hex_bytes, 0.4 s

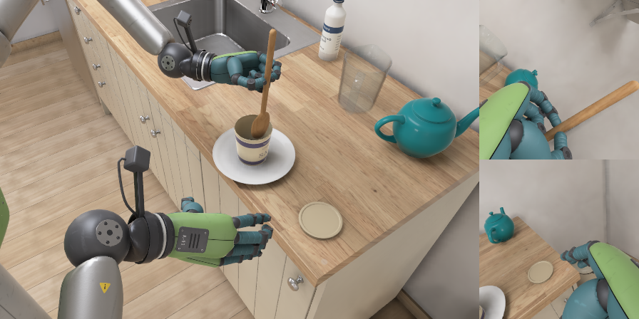R -17 524 360, 23 64 73, 95 1 -30, 96, tips 15 -18 120, 21 108 123, 4 112 122, -13 113 118, -28 110 98. L 64 469 621, 58 0 -81, -81 0 -58, 1, tips 18 -35 106, 19 -56 107, 6 -45 63, -11 -43 55, -22 -42 51. Camera 1630, 0 74 67, 100 0 0

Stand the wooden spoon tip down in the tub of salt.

80080080080080080000F8008008008008008008008008008008008008008008006517FA87C7FA742816FFF800800800800800800800800800800800800800800800
